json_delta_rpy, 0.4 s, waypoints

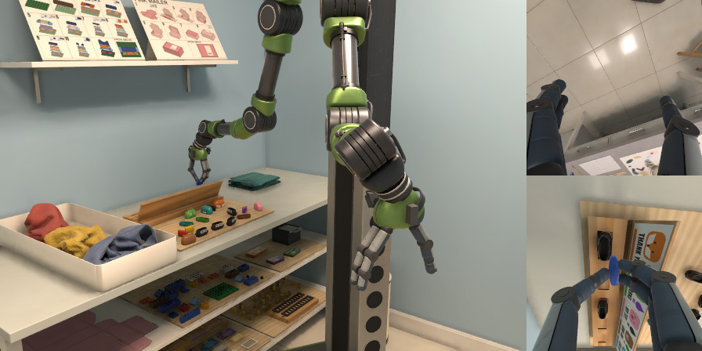R 290 -688 122, -2 4 -100, -68 74 4, 10, tips 0 -14 145, 12 13 146, -12 12 147. L 254 740 271, 0 0 -100, -100 0 0, 126, tips 0 75 145, 12 -74 147, -12 -74 147. Base. Camera 732 1392 632, -33 -92 -23, -94 34 -1

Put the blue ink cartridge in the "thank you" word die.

{"right": {"position": {"x": -4.1, "y": -26.7, "z": -14.0}, "rotation": {"roll": -0.7, "pitch": 0.2, "yaw": -9.5}, "grip": 0.00, "thumb": {"thumb_x": 0.0, "thumb_y": 6.6, "thumb_z": -2.4}, "index": {"index_x": 0.0, "index_y": -4.2, "index_z": -1.3}, "middle": {"middle_x": 0.0, "middle_y": -6.4, "middle_z": -2.6}}, "left": {"position": {"x": 0.0, "y": -0.3, "z": 0.2}}, "base": {"forward": 0.0, "left": 0.1, "turn_left": 0.0}}
